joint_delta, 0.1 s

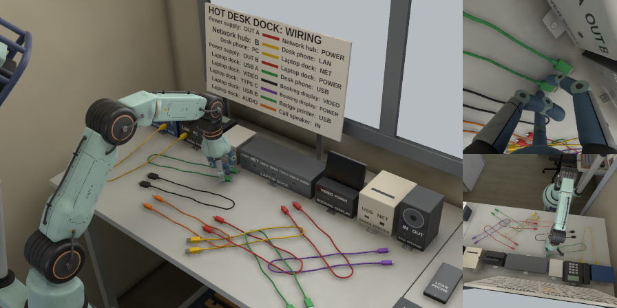R joints 3 22 79 -4 63 72, 569 -50 20, 4 -8 -100, 28 -96 9, 31, tips 0 28 102, 19 10 147, -18 10 147. Torso joints 41. Base. Camera -504 -1129 1179, 59 56 -58, 65 -75 -7

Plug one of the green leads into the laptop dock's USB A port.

R500504504500493501501t500500499i500500500m501499500 B500500500
